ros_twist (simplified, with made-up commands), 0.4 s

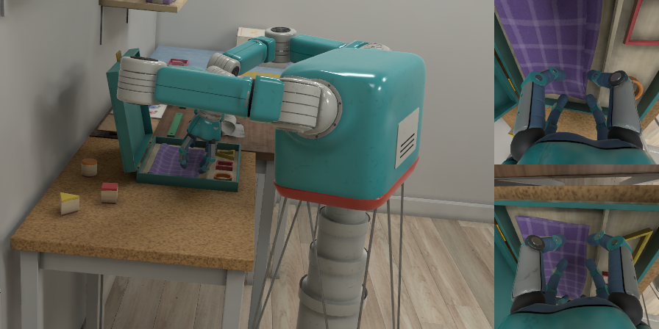R 438 -45 39, 18 9 -98, -93 34 -14, 46, tips 0 -30 123, 29 0 123, 0 30 123, -30 0 123. L 370 107 38, 18 10 -98, -32 -93 -15, 45, tips 0 29 123, 29 0 123, 0 -29 123, -30 0 123. Base. Camera -428 1554 634, 39 -86 -33, -89 -44 10

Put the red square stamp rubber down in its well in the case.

right_twist: {linear: {x: -0.026, y: -0.012, z: 0.060}, angular: {x: 0.00, y: 0.00, z: 0.00}}
right_gripper: {position: 0.046}
right_thumb: {thumb_x: 0.000, thumb_y: 0.000, thumb_z: 0.000}
right_index: {index_x: 0.000, index_y: 0.000, index_z: 0.000}
right_middle: {middle_x: 0.000, middle_y: 0.000, middle_z: 0.000}
right_ring: {ring_x: 0.000, ring_y: 0.000, ring_z: 0.000}
left_twist: {linear: {x: -0.025, y: -0.012, z: 0.061}, angular: {x: 0.00, y: 0.00, z: 0.00}}
left_gripper: {position: 0.045}
left_thumb: {thumb_x: 0.000, thumb_y: 0.000, thumb_z: 0.000}
left_index: {index_x: 0.000, index_y: 0.000, index_z: 0.000}
left_middle: {middle_x: 0.000, middle_y: 0.000, middle_z: 0.000}
left_ring: {ring_x: 0.000, ring_y: 0.000, ring_z: 0.000}
cmd_vel: {linear: {x: 0.000, y: 0.000}, angular: {z: 0.000}}
